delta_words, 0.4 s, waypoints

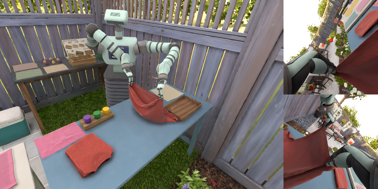R -64 493 929, 6 98 -16, 35 -17 -92, 0, tips 14 42 104, 18 47 107, 3 37 104. L 148 492 756, 17 93 -33, 32 27 91, 0, tips 12 -37 105, 18 -43 106, 4 -41 106. Base. Camera 775, 2 53 85, 100 -4 0

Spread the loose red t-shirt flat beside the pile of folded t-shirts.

R right 14 up 1 away 13t503527486i498478489m501494496 L right 13 away 12 tipaway 0t505468484i497521490m500511494 B512486500
